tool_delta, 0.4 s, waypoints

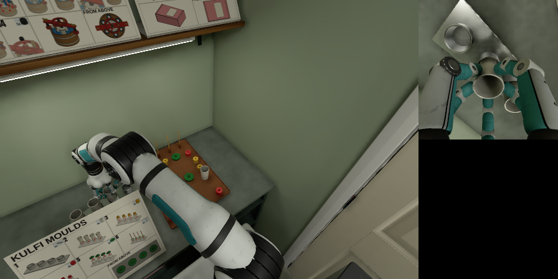R -468 817 517, 0 100 0, -77 0 -64, 41, tips 0 -28 146, 27 -9 147, 17 23 146, -17 23 146, -26 -9 146. Base. Camera 912, 0 69 73, 100 0 0

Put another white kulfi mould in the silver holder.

R501500515499500502498i500500500m500500500r500500500l500500500 B500500500
